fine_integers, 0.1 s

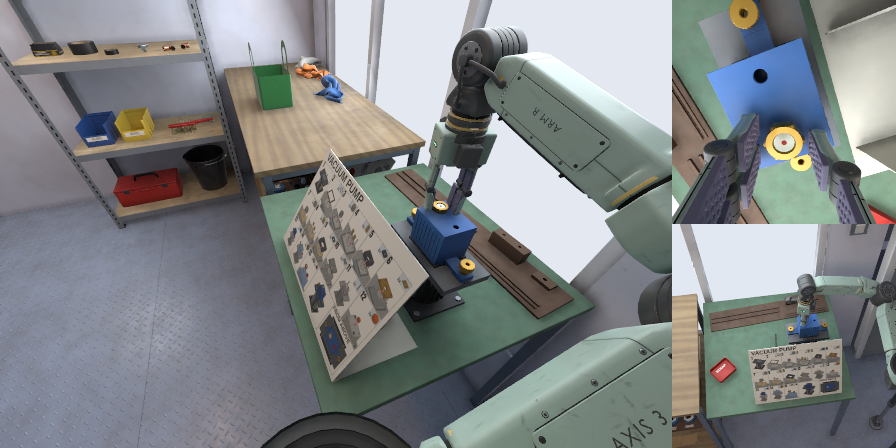R 671 -207 257, 0 0 -100, -1 100 0, 38. Base. Head 0 42. Camera 240 0 587, 74 0 -67, 0 -100 0
67149,-20704,25702,133,-31406,34,3799,0,0,0,7,7337

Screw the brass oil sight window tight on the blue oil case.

67163,-20678,25696,8259,-30307,-98,3802,1,-1,1,5,7336
